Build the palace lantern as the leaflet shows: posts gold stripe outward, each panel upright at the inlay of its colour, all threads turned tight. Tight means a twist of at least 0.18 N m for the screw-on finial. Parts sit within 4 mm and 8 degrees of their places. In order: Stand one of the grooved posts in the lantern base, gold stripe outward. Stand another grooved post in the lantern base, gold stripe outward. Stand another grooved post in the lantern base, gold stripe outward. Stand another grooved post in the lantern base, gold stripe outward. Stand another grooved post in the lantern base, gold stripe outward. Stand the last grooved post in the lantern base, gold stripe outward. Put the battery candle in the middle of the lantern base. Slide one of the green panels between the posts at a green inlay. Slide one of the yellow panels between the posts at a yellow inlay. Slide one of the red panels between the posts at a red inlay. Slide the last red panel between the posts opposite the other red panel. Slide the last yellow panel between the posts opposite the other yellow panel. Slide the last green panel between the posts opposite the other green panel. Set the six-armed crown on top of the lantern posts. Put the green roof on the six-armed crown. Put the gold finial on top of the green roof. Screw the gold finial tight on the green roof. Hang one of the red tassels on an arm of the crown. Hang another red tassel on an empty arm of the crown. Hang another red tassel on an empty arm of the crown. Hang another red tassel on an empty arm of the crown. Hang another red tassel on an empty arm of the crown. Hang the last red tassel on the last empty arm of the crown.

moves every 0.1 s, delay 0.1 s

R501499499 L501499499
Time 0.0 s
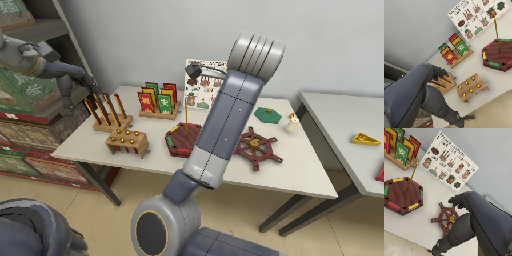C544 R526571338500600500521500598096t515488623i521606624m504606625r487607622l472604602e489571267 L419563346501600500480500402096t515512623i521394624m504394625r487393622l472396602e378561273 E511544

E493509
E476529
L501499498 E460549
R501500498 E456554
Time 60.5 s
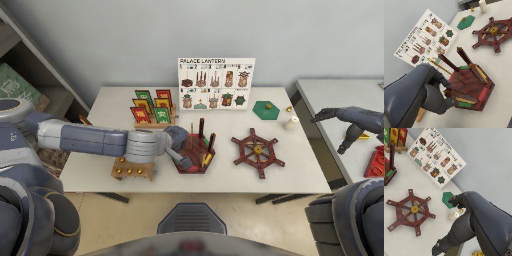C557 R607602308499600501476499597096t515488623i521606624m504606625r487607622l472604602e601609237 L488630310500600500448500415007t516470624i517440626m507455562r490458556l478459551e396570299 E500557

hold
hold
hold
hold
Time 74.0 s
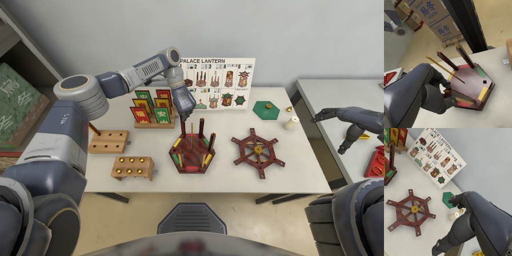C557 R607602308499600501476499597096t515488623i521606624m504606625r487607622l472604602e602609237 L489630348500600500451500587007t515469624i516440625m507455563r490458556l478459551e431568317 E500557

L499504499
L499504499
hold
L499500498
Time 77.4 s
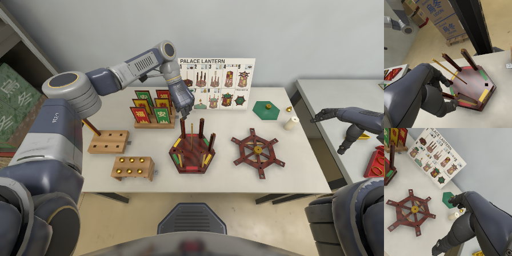C557 R607602308499600501476499597096t515488623i521606624m504606625r487607622l472604602e601609237 L483620349500600500438501578019t515477624i515429625m506457574r490460566l478461559e423564315 E500557

L472484500500482500500
L479493499500481500500
L482496500500481500500
L480497500500482500500
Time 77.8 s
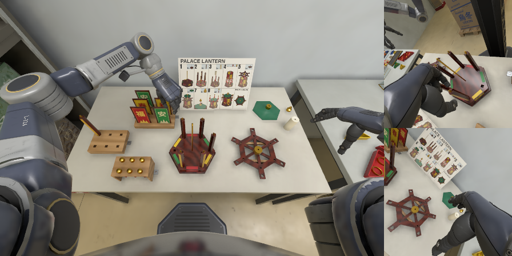C557 R607602308499600501476499597096t515488623i521606624m504606625r487607622l472604602e602609237 L475617349500600500420500560019t515477624i515429625m506457574r490460566l478461559e409562309 E500557

L475498500500482499500e472501481
L471499500500481499500e472499480
L468500500500482500500e473498478
L466500500500482500500
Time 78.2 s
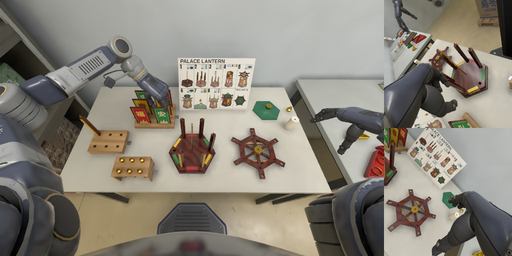C557 R607602308499600501476499597096t515488623i521606624m504606625r487607622l472604602e602609237 L463616350501600500407501536019t515477624i515429625m506457574r490460566l478461559e396562300 E500557

L465500500500481500500
L465500500500481500500
L465499500500482500500e480498475
L466500501500482500500
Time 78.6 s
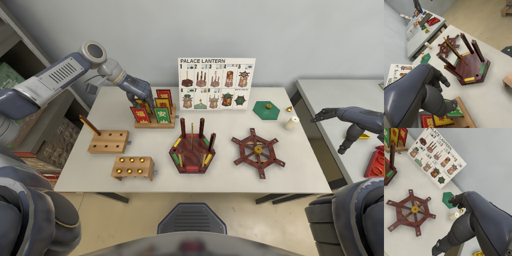C557 R607602308499600501475499597096t515488623i521606624m504606625r487607622l472604602e602609237 L448617351501600500400501507019t515477624i515429625m506457574r490460566l478461559e386563289 E500557

L466500501500482501500
L466500500501482501500
L465500500501482500500e487498477
L466500500500482500500e489495479
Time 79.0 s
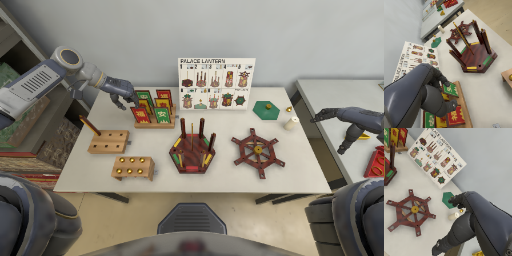C557 R607602308499600501476499597096t515488623i521606624m504606625r487607622l472604602e602609237 L433617352500600500402501479019t515477624i515429625m506457574r490460566l478461559e379562278 E500557

L466500501500481500500e490496478
L466500501500481500500
L466500500500482500500
L466500501500482500500
